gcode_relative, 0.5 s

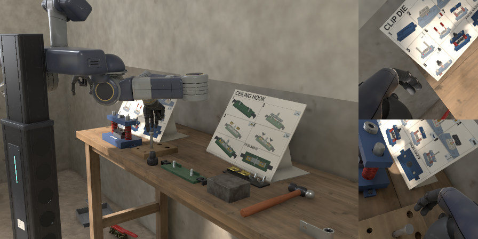R 373 -122 120, -1 0 -100, 91 42 -1, 61, tips 15 9 125, 24 85 126, 7 85 125, -10 40 66, -21 40 59. L 448 448 203, 0 0 -100, -91 42 0, 70, tips 15 -4 125, 24 -89 126, 7 -89 126, -10 -40 66, -22 -39 59. Base. Camera -814 -1274 526, 75 63 -22, 64 -77 0

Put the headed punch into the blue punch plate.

T1 G91 G1 X0.2 Y0.2 Z-15.8 A0.0 B0.0 C0.0 S37.1
T1 M100 (thumb) 0.1 4.9 0.1
T1 M100 (index) 0.0 -7.4 0.1
T1 M100 (middle) 0.0 -7.2 0.1
T2 G91 G1 X0.0 Y0.0 Z0.0 A0.0 B0.0 C0.0 S70.8
